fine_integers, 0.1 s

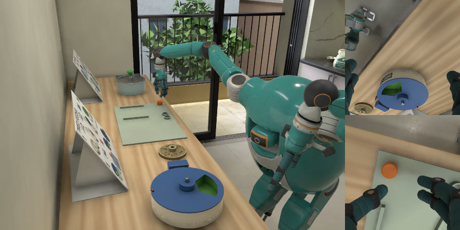R 224 -771 92, 0 1 -100, -10 99 1, 43, tips 0 -30 145, 12 30 147, -12 30 146. L 383 308 223, 11 -20 -97, 89 46 1, 126, tips 0 75 145, 12 -74 147, -12 -74 147. Base. Camera 953 772 675, -43 -81 -39, -89 46 1
22372,-77101,9211,-1562,31351,205,4284,0,-3031,14516,1151,2957,14689,-1151,2969,14638,38337,30768,22329,15295,25026,-1687,12610,0,7514,14545,1151,-7407,14654,-1152,-7406,14654,0,0,0

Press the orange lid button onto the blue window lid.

21468,-79744,9011,-1426,31359,68,4315,0,-3060,14522,1152,3019,14607,-1152,3024,14613,38333,30785,22322,15299,25032,-1684,12610,0,7514,14545,1151,-7407,14654,-1152,-7406,14654,4,3,1
